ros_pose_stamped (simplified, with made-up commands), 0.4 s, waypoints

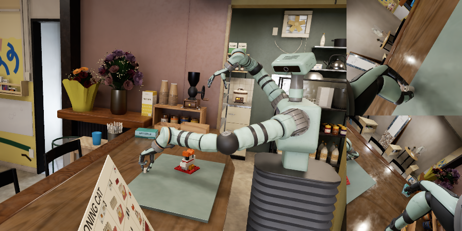R 420 -104 420, 0 0 -100, 100 0 0, 81, tips 13 -10 103, 18 89 104, 3 90 105. L 666 333 34, 1 21 -98, -100 8 0, 5, tips 13 -26 104, 13 -51 105, 5 -37 62. Base. Camera 216 1400 526, 29 -94 -19, -95 -31 6
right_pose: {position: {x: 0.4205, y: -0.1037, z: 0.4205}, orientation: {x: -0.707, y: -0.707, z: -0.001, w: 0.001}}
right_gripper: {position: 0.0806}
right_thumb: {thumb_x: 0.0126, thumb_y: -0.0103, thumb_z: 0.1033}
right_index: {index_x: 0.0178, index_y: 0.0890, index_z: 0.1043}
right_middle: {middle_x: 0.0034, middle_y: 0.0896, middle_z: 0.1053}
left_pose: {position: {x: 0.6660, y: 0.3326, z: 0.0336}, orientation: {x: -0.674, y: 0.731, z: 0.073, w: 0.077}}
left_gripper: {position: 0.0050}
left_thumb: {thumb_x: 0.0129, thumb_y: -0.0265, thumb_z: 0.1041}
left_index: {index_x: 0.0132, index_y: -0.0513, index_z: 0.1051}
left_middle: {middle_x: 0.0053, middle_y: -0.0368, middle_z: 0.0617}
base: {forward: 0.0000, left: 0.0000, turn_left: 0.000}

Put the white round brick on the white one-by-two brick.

right_pose: {position: {x: 0.4204, y: -0.1039, z: 0.4205}, orientation: {x: -0.707, y: -0.707, z: 0.001, w: 0.001}}
left_pose: {position: {x: 0.6416, y: 0.3015, z: 0.0863}, orientation: {x: -0.674, y: 0.731, z: 0.073, w: 0.078}}
left_gripper: {position: 0.0000}
left_thumb: {thumb_x: 0.0130, thumb_y: -0.0344, thumb_z: 0.1021}
left_index: {index_x: 0.0141, index_y: -0.0446, index_z: 0.1036}
left_middle: {middle_x: 0.0053, middle_y: -0.0369, middle_z: 0.0575}
base: {forward: -0.0001, left: 0.0000, turn_left: 0.000}
